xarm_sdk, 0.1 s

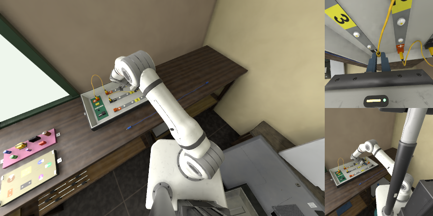R 565 323 52, 26 -63 -73, 93 37 0, 10. Camera -7 154 686, 53 2 -85, 4 -100 0
arm.set_servo_cartesian([565.3, 322.7, 52.2, 179.8, 43.1, 111.7])
arm.set_gripper_position(79)

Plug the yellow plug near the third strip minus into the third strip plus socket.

arm.set_servo_cartesian([550.0, 338.0, 78.0, 179.6, 33.3, 111.1])
arm.set_gripper_position(0)
